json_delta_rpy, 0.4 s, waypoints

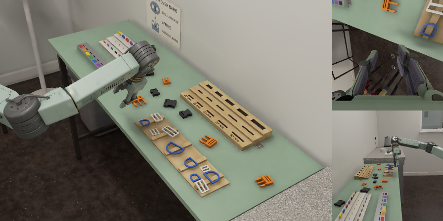R 579 -330 127, 5 53 -85, -4 -84 -53, 45. Base. Camera -130 -1200 901, 58 55 -60, 68 -73 0

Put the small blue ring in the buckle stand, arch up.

{"arm": {"position": {"x": 44.6, "y": -53.0, "z": -56.5}, "rotation": {"roll": -23.6, "pitch": 11.9, "yaw": -13.3}}}
